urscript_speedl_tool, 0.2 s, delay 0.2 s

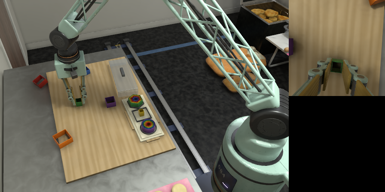R -301 875 911, 0 100 0, -97 0 -23, 28. Base. Camera 925, 1 68 73, 100 -1 0

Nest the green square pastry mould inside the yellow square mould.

speedl(in_tool([0.001, -0.007, -0.069, 0.01, 0.00, -0.02]), a=5)
rq_move(227)
set_base([0.000, 0.000, 0.00])
